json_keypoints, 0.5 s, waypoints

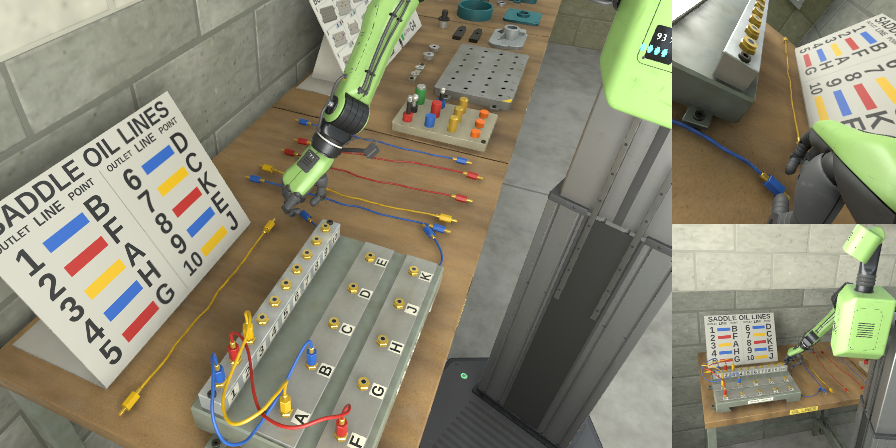R 248 -503 19, -7 -15 -99, 99 -11 -6, 14, tips 18 26 107, 17 68 108, 6 43 74, -10 40 66. Base. Camera 822 109 706, -56 -51 -65, -69 72 3
{"arm": {"points": [256.1, -484.9, 137.5, 230.5, -500.7, 20.1, 264.5, -504.3, 18.1], "thumb": [17.5, 26.3, 106.9], "index": [17.5, 67.7, 108.0], "middle": [6.3, 43.4, 74.1], "ring": [-9.8, 40.0, 66.0]}, "base": [0.0, 0.0, 0.000]}

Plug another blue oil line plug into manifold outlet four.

{"arm": {"points": [251.9, -477.7, 113.6, 233.3, -495.2, -4.9, 267.4, -498.8, -4.7], "thumb": [17.5, 25.6, 106.6], "index": [17.3, 67.1, 107.9], "middle": [6.6, 43.5, 74.5], "ring": [-9.8, 40.0, 66.7]}}
